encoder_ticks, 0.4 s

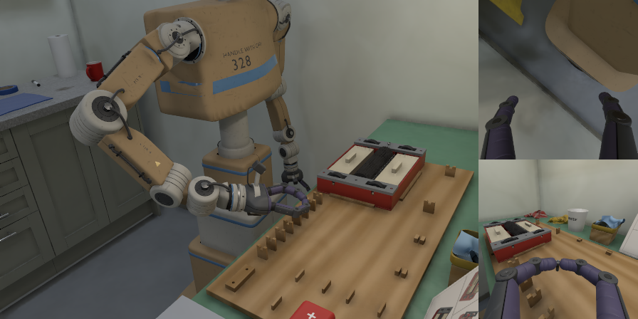R joints 30 76 -83 100 28 21 154, 420 -325 924, 72 65 -22, 66 -75 -3, 3, tips 0 -10 130, 0 9 131. L joints -17 12 -16 39 -4 -14 60, 47 332 463, 9 0 -100, -76 -65 -7, 126, tips 0 75 146, 0 -74 147. Torso joints 529. Base. Camera 754 -1030 1409, -53 73 -43, 83 55 -9
2389,2914,1103,3186,2368,2291,3796,3,0,-10,130,0,9,131,1859,2180,1869,2488,1997,1890,2735,126,0,75,146,0,-74,147,529,0,0,2048

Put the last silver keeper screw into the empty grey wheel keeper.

2542,2782,1065,3079,2196,2423,3753,1,0,-8,129,0,5,129,1863,2179,1868,2480,1997,1894,2734,126,0,75,146,0,-74,147,530,0,0,2048
